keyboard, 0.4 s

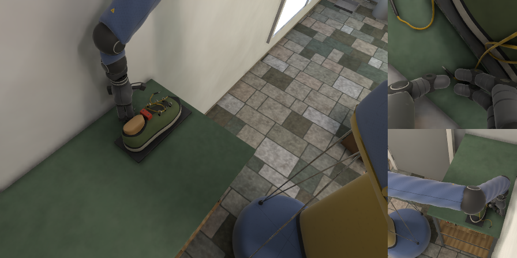R -221 791 577, 0 100 -1, 13 -1 -99, 7, tips 0 -16 158, 15 14 160, -15 14 160. Base. Camera 792, 4 84 54, 100 -5 0

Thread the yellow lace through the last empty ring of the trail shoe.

> f3 x7 thumb 0 5 1 index 0 -4 0 middle 0 -4 1
